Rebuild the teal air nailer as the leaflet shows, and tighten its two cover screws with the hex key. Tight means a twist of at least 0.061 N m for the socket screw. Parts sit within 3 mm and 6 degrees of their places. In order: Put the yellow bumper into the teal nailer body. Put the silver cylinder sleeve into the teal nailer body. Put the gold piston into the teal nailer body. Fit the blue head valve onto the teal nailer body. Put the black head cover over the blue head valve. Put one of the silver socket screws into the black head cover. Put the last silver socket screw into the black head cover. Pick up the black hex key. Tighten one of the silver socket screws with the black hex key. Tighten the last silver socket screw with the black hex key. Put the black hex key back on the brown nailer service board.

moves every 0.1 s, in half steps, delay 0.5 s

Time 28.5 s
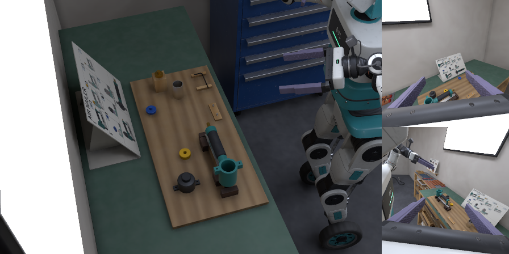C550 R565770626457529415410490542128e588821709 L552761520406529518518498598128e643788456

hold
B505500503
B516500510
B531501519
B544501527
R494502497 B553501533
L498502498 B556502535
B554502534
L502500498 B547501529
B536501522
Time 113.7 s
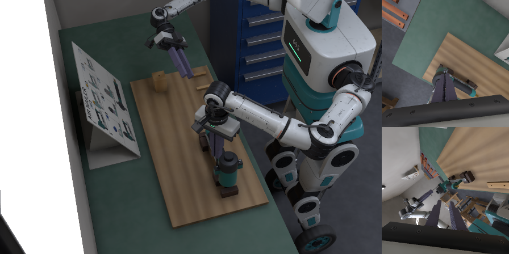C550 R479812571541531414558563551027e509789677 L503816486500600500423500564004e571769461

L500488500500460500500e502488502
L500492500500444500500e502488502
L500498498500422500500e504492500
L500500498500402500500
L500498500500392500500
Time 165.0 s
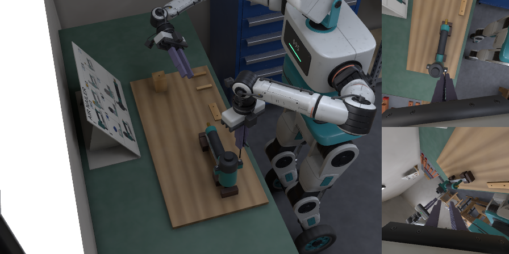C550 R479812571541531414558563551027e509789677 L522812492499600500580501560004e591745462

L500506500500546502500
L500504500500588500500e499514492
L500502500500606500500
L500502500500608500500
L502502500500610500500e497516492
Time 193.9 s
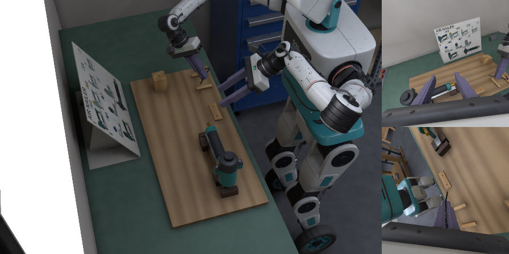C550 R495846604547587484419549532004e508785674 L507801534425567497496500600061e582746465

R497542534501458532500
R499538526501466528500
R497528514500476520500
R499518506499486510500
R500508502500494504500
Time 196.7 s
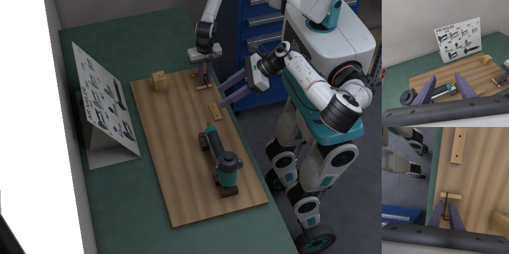C550 R494867621500600500404500471021e519787691 L507801534426567497496500600061e582746465

R500458518474514497500
R500454516471516495500
R499452514471516495500
R499452512471514495500
R499454510474512497500
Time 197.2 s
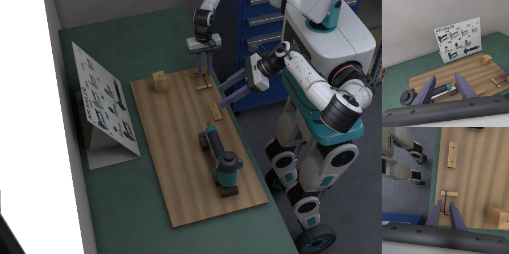C550 R494858621502599489403499477037e525785697 L507801534425567497496500600061e582746465

R499464508480510496500
R498478504488508497500
R500490502494504499500
R500496500
hold
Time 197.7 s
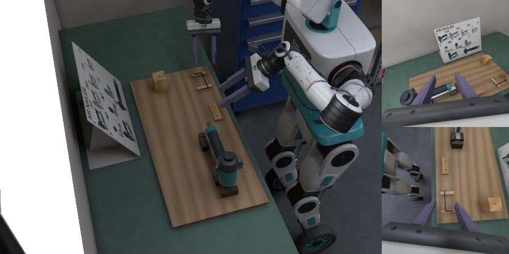C550 R494845626502593463400499491061e540785708 L507801534425567497496500600061e582746465

hold
hold
hold
R502502500
hold
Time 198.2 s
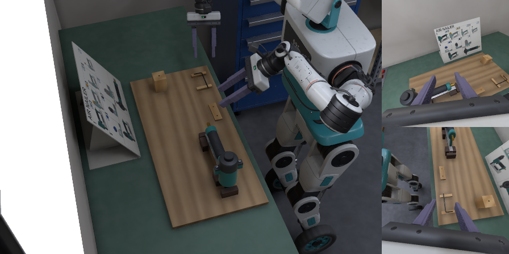C550 R494839627501588453400500497061e546785711 L507801534425567497496500600061e582746465

hold
hold
hold
hold
hold
hold
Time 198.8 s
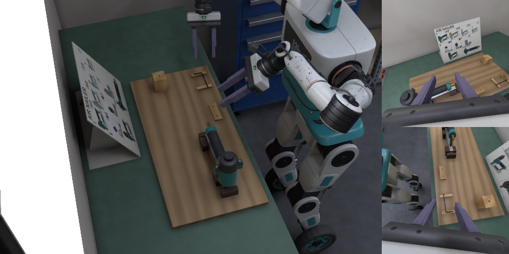C550 R494839627501588453400500497061e546785711 L507801534425567497496500600061e582746465

hold
hold
hold
hold
hold
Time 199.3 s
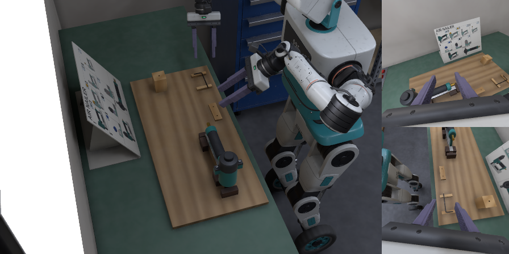C550 R494839627501588453400500497061e546785711 L507801534425567497496500600061e582746465

hold
hold
hold
hold
hold
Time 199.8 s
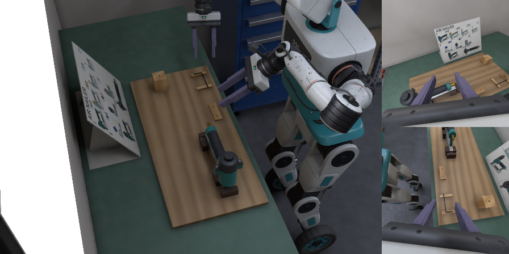C550 R494839627501588453400500497061e546785711 L507801534425567497496500600061e582746465

done
